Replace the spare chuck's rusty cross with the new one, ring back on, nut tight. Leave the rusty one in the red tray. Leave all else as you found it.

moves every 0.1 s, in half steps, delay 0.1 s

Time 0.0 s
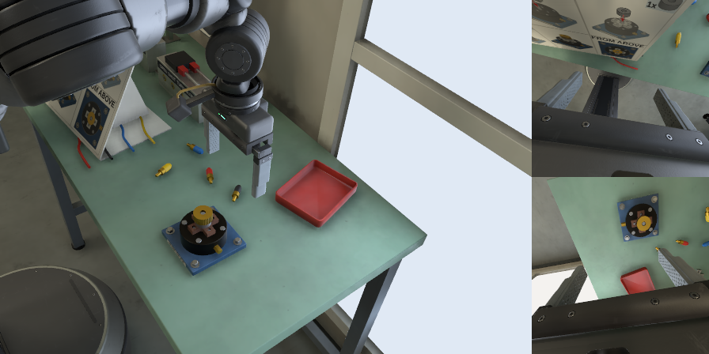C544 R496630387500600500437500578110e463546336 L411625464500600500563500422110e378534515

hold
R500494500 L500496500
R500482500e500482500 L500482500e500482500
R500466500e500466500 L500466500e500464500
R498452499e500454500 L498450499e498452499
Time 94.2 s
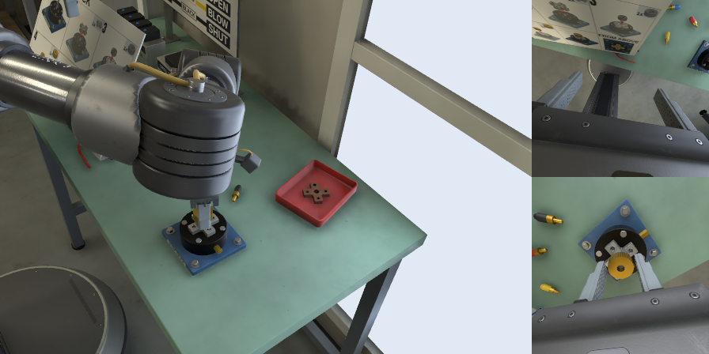C544 R482670397501600500530500405043e486577342 L411603464500600500563500422110e379512515

R500500500500384500500
R499500502502384501500
R498500499500384500500
R498498499500384500500
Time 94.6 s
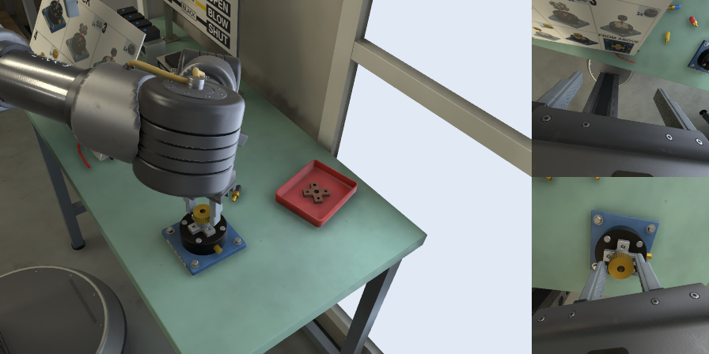C544 R482670397500600500590500457043e486576342 L411603464500600500563500422110e378512515

R500498500500382500500e501494498
R500500500500382500500
R500500500500382500500
R498500499500384500500
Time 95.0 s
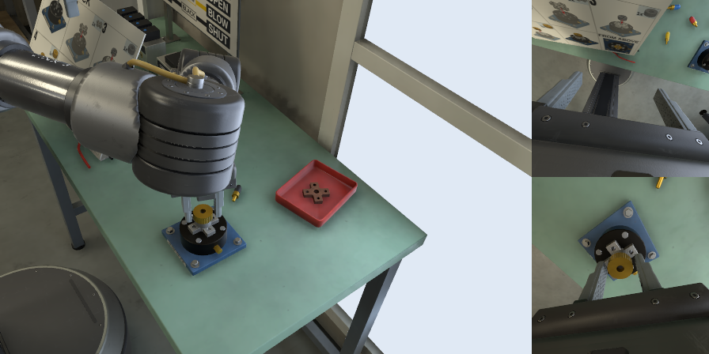C544 R482670397500600500592500538043e486576342 L411603464500600500563500422110e378512515

R500500500500392500500e501494504
R500500500500430500500
R500498500500470500500
hold
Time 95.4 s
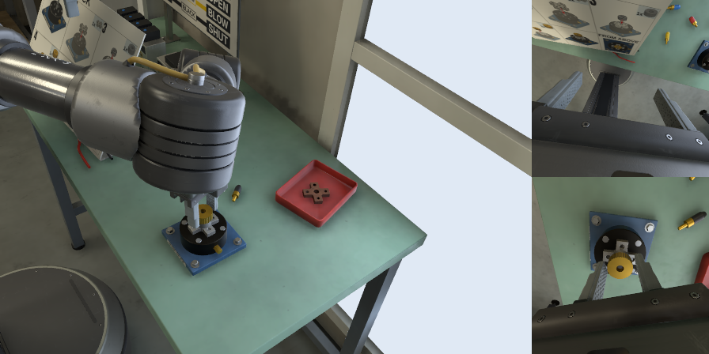C544 R482670397500600500553500585043e486575342 L411603464500600500563500422110e378512515

R500500500500500500482
hold
hold
hold
hold
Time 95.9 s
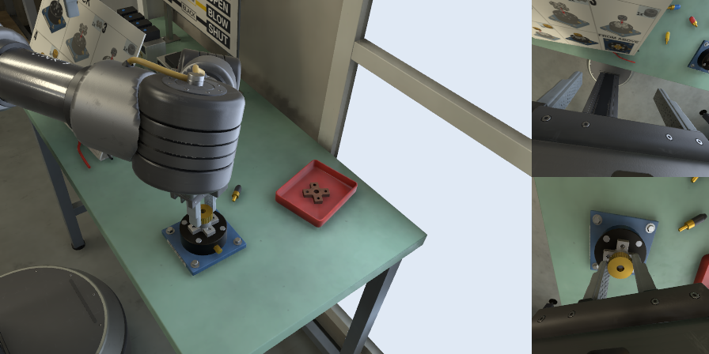C544 R482670397500600500552500585035e486575342 L411603464500600500563500422110e378512515

hold
R499500502500546500500
R499500502500592500500
R499500502500616500500
R499500502500618500500
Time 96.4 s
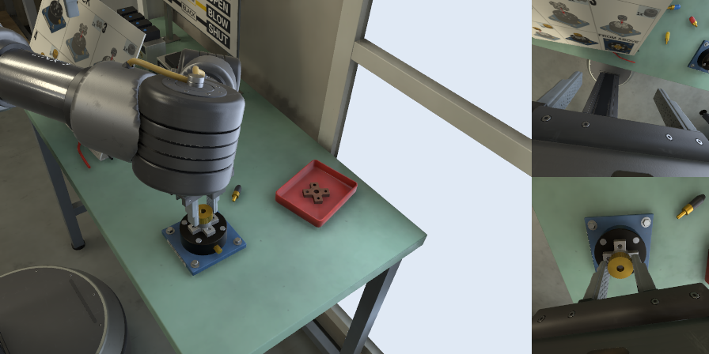C544 R482670397500600500575500566034e486575342 L411603464500600500563500422110e378512515

R499500502500616500500e500498500 Le500502500
R499500502500618500500
R499500502500618500500
R499500502500618500500
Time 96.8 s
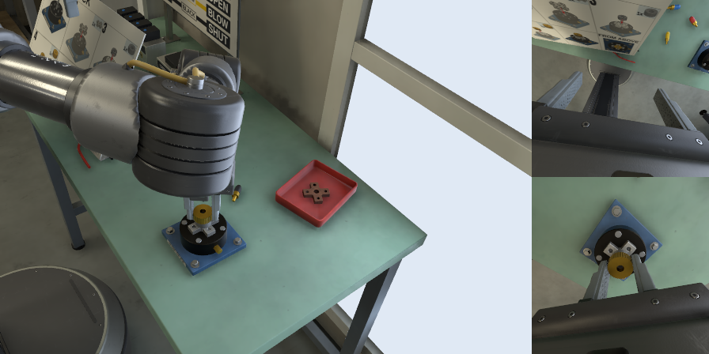C544 R482670397500600500599500489034e486576342 L411603464500600500563500422110e378512515

R499500502500618500500e500498500 Le501500498
R499500502500618500500
R499500502500616500500
R499500502500618500500
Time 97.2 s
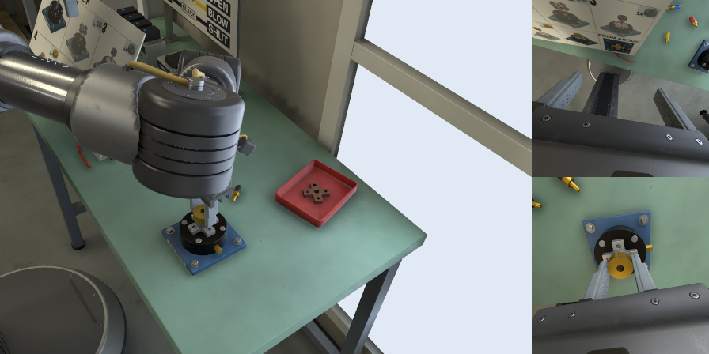C544 R482670397500600500559500419034e486576342 L411603464500600500563500422110e378512515

R499500502500616500500e500498500 Le501500498
R499500502500616500500
R499500502500616500500
R499500502500618500500
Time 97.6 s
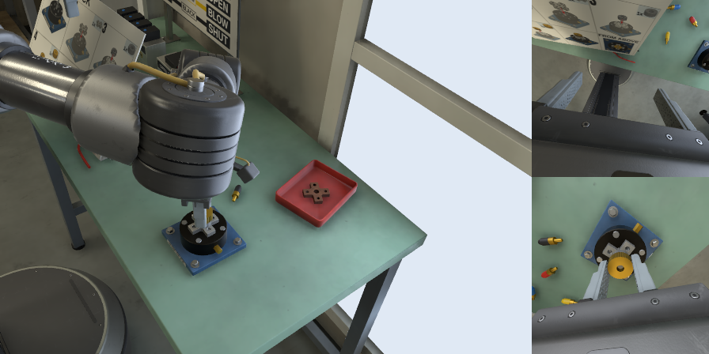C544 R482670397500600500480500402034e486576342 L411603464500600500563500422110e378512515

R499500502500616500500e502500501
R499500502500616500500
R499500502500618500500
R499500502500618500500e502500501
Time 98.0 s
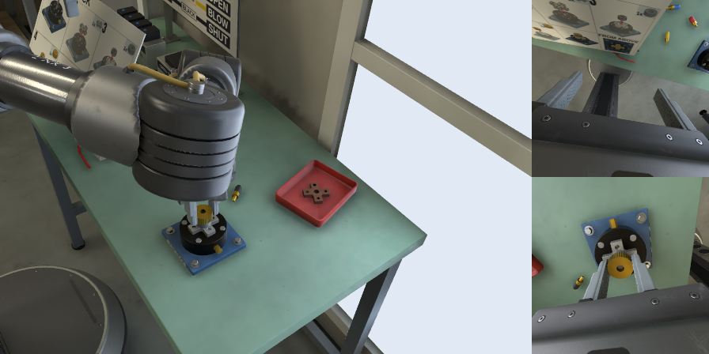C544 R482670396500600500415500448034e486577342 L411603464500600500563500422110e379512515

R499500502500618500500
R499500502500616500500
R499500502500616500500
R499500502500616500500e502500501
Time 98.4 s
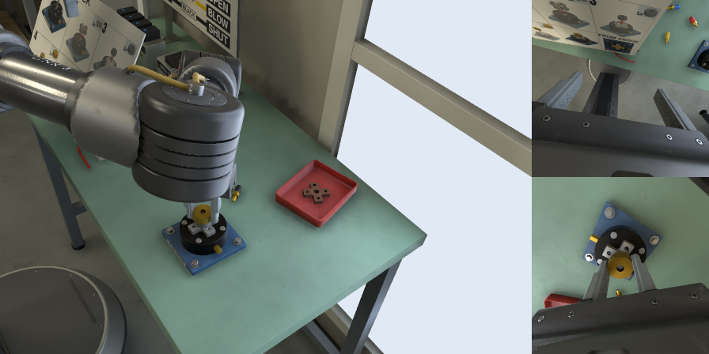C544 R482670396500600500404500528034e485577342 L411603464500600500563500422110e379512515

R499500502500620500500
R499500502500612500510
R499500502500572500509
hold
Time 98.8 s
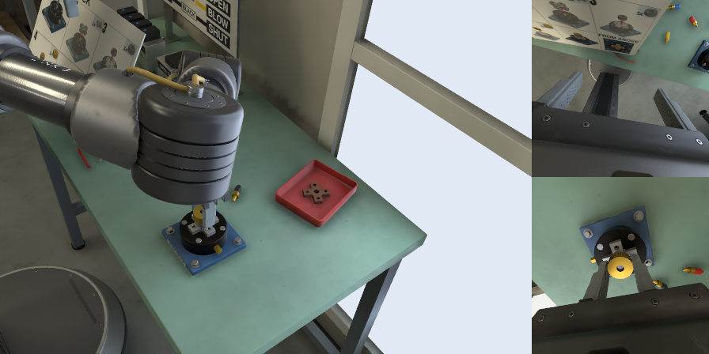C544 R482670397500600500454500589034e485578341 L411603464500600500563500422110e379512515

hold
R498500499500492500500
R498500499500454500500
R500500500500412500500e503494503
